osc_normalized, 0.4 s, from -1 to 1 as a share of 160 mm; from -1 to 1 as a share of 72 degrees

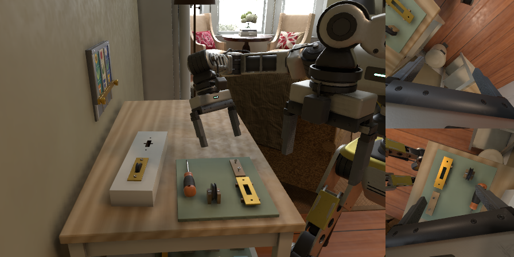R 386 -273 152, 0 45 -89, 100 1 0, 110. L 463 51 249, 0 0 -100, 0 100 0, 110. Base. Camera 878 272 483, -54 -75 -39, -81 59 0

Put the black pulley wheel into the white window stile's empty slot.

[0.154, 0.258, -0.151, -0.070, 0.104, -0.131, -1.00, 0.000, 0.000, 0.000, 0.000, 0.000, 0.000, -1.00, 0.000, 0.000, 0.000]
